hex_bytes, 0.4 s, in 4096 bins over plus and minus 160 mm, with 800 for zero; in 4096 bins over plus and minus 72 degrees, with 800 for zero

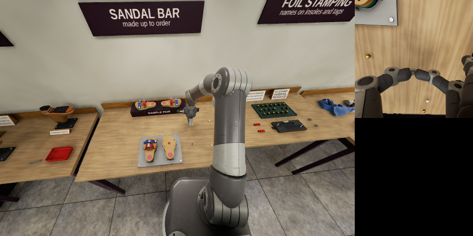R 97 772 621, 0 100 0, -10 0 100, 6, tips 0 -17 159, 30 105 171, 0 12 161, -30 105 171. Base. Camera 1701, 0 76 65, 100 0 0

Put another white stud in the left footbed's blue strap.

C8A66C7657F77FD7F2FFF800800800800800800800800800800800800800800800
